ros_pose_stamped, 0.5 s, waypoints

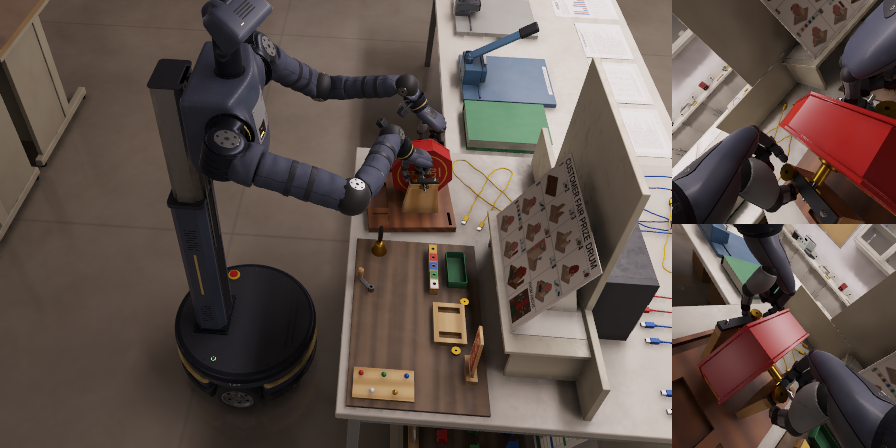R 567 100 176, 0 -2 -100, 89 46 -1, 18, tips 15 23 124, 15 67 126, 6 45 63, -10 42 56, -22 42 51. L 617 256 178, -1 0 -100, -96 27 1, 18, tips 15 -23 124, 15 -70 126, 7 -43 68, -10 -40 60, -21 -39 54. Base. Camera 425 -1412 1535, -4 69 -73, 100 8 2
right_pose: {position: {x: 0.5671, y: 0.1002, z: 0.1761}, orientation: {x: 0.520, y: 0.854, z: -0.008, w: 0.003}}
right_gripper: {position: 0.0176}
right_thumb: {thumb_x: 0.0154, thumb_y: 0.0233, thumb_z: 0.1244}
right_index: {index_x: 0.0150, index_y: 0.0672, index_z: 0.1255}
right_middle: {middle_x: 0.0064, middle_y: 0.0446, middle_z: 0.0628}
right_ring: {ring_x: -0.0099, ring_y: 0.0424, ring_z: 0.0560}
right_little: {little_x: -0.0217, little_y: 0.0415, little_z: 0.0513}
left_pose: {position: {x: 0.6171, y: 0.2556, z: 0.1778}, orientation: {x: 0.602, y: -0.798, z: -0.003, w: 0.004}}
left_gripper: {position: 0.0180}
left_thumb: {thumb_x: 0.0151, thumb_y: -0.0234, thumb_z: 0.1244}
left_index: {index_x: 0.0153, index_y: -0.0697, index_z: 0.1257}
left_middle: {middle_x: 0.0068, middle_y: -0.0430, middle_z: 0.0683}
left_ring: {ring_x: -0.0100, ring_y: -0.0400, ring_z: 0.0604}
left_little: {little_x: -0.0213, little_y: -0.0393, little_z: 0.0543}
base: {forward: 0.0000, left: 0.0000, turn_left: 0.000}

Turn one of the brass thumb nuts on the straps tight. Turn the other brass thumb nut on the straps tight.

right_pose: {position: {x: 0.5679, y: 0.1006, z: 0.1756}, orientation: {x: 0.163, y: 0.987, z: -0.003, w: 0.001}}
right_gripper: {position: 0.0168}
right_thumb: {thumb_x: 0.0154, thumb_y: 0.0245, thumb_z: 0.1243}
right_index: {index_x: 0.0151, index_y: 0.0685, index_z: 0.1256}
right_middle: {middle_x: 0.0064, middle_y: 0.0431, middle_z: 0.0683}
right_ring: {ring_x: -0.0099, ring_y: 0.0419, ring_z: 0.0595}
right_little: {little_x: -0.0217, little_y: 0.0400, little_z: 0.0548}
left_pose: {position: {x: 0.6176, y: 0.2561, z: 0.1767}, orientation: {x: 0.857, y: -0.516, z: -0.003, w: 0.002}}
left_gripper: {position: 0.0163}
left_thumb: {thumb_x: 0.0152, thumb_y: -0.0244, thumb_z: 0.1244}
left_index: {index_x: 0.0153, index_y: -0.0694, index_z: 0.1257}
left_middle: {middle_x: 0.0061, middle_y: -0.0431, middle_z: 0.0744}
left_ring: {ring_x: -0.0100, ring_y: -0.0400, ring_z: 0.0646}
left_little: {little_x: -0.0216, little_y: -0.0395, little_z: 0.0580}
base: {forward: -0.0001, left: 0.0000, turn_left: 0.000}
